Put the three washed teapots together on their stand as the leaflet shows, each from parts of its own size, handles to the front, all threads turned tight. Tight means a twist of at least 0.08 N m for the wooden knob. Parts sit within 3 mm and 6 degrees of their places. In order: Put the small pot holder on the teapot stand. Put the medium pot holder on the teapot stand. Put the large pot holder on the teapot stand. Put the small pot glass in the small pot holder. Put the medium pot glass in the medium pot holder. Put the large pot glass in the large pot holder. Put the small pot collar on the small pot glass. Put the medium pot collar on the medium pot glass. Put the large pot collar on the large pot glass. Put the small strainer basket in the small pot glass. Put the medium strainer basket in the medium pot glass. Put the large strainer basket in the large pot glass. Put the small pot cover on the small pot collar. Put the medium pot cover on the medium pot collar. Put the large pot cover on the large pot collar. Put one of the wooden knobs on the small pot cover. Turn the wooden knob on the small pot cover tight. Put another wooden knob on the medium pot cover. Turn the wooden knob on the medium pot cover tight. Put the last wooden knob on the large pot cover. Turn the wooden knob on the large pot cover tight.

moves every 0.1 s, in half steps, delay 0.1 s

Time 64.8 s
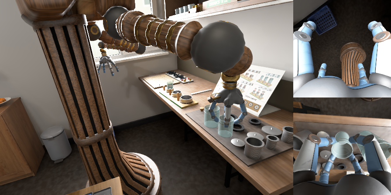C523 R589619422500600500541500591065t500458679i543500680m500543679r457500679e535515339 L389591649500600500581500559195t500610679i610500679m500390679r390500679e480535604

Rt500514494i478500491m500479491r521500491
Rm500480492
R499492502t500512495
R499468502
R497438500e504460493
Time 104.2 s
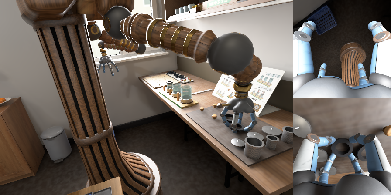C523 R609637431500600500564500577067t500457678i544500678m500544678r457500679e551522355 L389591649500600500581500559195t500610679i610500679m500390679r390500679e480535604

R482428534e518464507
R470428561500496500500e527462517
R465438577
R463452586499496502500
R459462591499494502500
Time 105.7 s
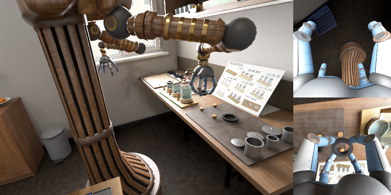C523 R580606496500600499553501585067t500457678i544500678m500544678r457500679e575514394 L389592650500600500581500559195t500610679i610500679m500390679r390500679e480535604

R458480592501494498500e519504596
R458480595501492498500e516496599
R456480594502494501500e510502601
R458482592502494501500e505502598
R458482592503494500500e501500597
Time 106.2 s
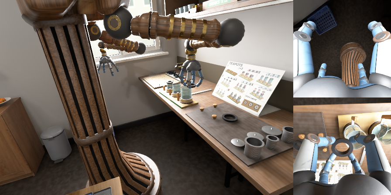C523 R569600523500600499548501588067t500457678i544500678m500544678r457500679e580514421 L389592650500600500581500559195t500610679i610500679m500390679r390500679e480535604

R458484592501494498500e495500600
R458486592e489504605
R456492594503496500500e484504601
R458502592503494500500e479506597
R462518580e475514586
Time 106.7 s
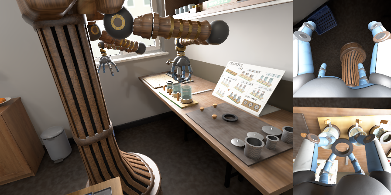C523 R557597550500600499543501590067t500457678i544500678m500544678r457500679e578513449 L388592650500600500581500559195t500610679i610500679m500390679r390500679e480535604

R471534564503498500500e474522572
R483536536503498500500
R495532509
R500522497
R499512494
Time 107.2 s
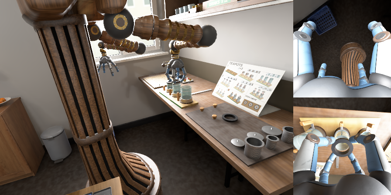C523 R550605565500600499541501591067t500457678i544500678m500544678r457500679e573518465 L388592650500600500581500559195t500610679i610500679m500390679r390500679e480535604

R500506497
hold
R500500497
Ri485499495m501486495
hold
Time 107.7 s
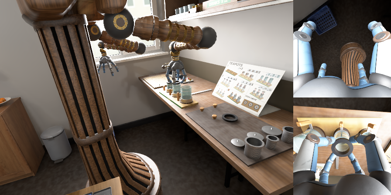C523 R550607565500600500541500591067t500457678i544500678m500544678r457500679e573519464 L388592650500600500581500559195t500610679i610500679m500390679r390500679e480535604

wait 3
R501498496
hold
R499498494
hold
hold
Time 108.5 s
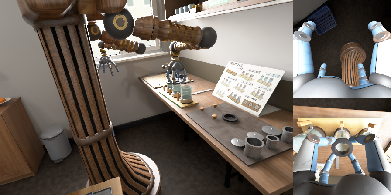C523 R550607564500600500541500591067t500457678i544499678m500544678r457500679e573519464 L388592650500600500581500559195t500610679i610500679m500390679r390500679e480535604

hold
R500504497
R500508497
R498508499
R498506499
R500508497
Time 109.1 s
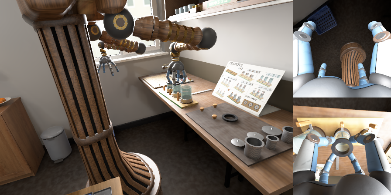C523 R550609565500600500541500591067t500457678i544499678m500544678r457500679e573520464 L388592650500600500581500559195t500610679i610500679m500390679r390500679e480535604

R500508497500500500500
R500508497
R500506497
hold
R498500496
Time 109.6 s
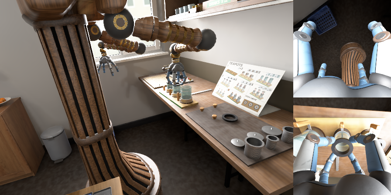C523 R551611565500600500541500591067t500457678i544499678m500544678r457500679e572522464 L388592650500600500581500559195t500610679i610500679m500390679r390500679e480535604

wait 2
Rt500507498i489500497m500489497r512500497
R500498497t500502499i496500499m500496499r504500499
Rt500499500i501500500m500501500r499500500
Rt500499500i501500500m500501500r499500500
Rt500499500i501500500m500502500r498500500
Rt500498500i502500500m500502500r498500500
Rt500494500i506500500m500506500r493500500
Rt500493500i508500500m500507500r492500500
Rt500494500i506501500
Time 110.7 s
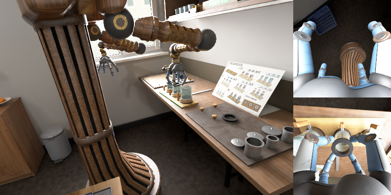C523 R551611564500600500541500591076t500452679i548499679m500548679r453500679e572522464 L388592650500600500581500559195t500610679i610500679m500390679r390500679e480535604

hold
R500494497t500498500i502500500m500502500r498500500
R499470494t500494500i506500500m500507500r494500500e504482501
R504446485e512466492
R522444458500502500500
